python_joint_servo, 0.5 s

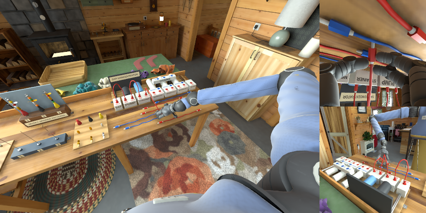R joints 79 59 -112 117 -17 -27 -1, 745 -193 31, 57 39 -73, -59 81 -3, 10, tips 0 -19 159, 15 15 160, -15 11 161. Torso joints 757. Base. Head -16 46. Camera 117 -13 762, 67 -20 -71, -28 -96 0
arm.servo_j([1.370, 1.021, -1.955, 2.036, -0.298, -0.478, -0.015])
arm.gripper.move(0.010)
arm.move_thumb(0.000, -0.019, 0.159)
arm.move_index(0.015, 0.015, 0.160)
arm.move_middle(-0.015, 0.011, 0.161)
torso.move(0.757)
base.move(0.000, 0.000, 0.000)
head.move(-0.279, 0.801)

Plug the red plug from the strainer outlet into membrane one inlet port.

arm.servo_j([1.370, 1.022, -1.955, 2.037, -0.297, -0.479, -0.015])
arm.gripper.move(0.000)
arm.move_thumb(0.000, -0.010, 0.155)
arm.move_index(0.015, 0.009, 0.157)
arm.move_middle(-0.015, 0.002, 0.157)
